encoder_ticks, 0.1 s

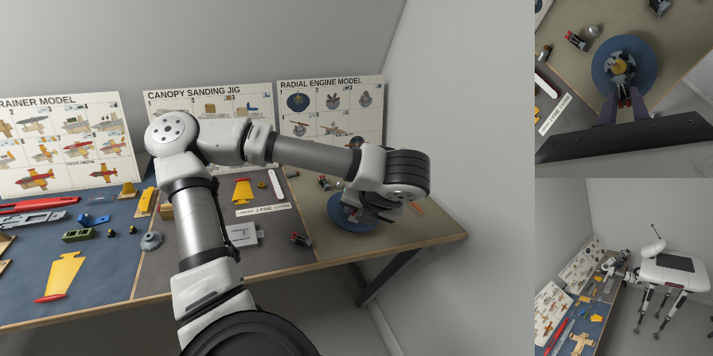R joints -18 108 76 135 91 89 -82, 511 -297 90, 37 -17 -91, -59 -80 -9, 24. Torso joints 502. Base. Head -11 43. Camera 251 -17 497, 72 -15 -68, -20 -98 0
1842,3275,2909,3585,3088,3058,1115,24,502,0,0,2048,1918,2537

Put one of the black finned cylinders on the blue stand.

1843,3271,2919,3589,3097,3053,1110,0,502,0,0,2048,1918,2536
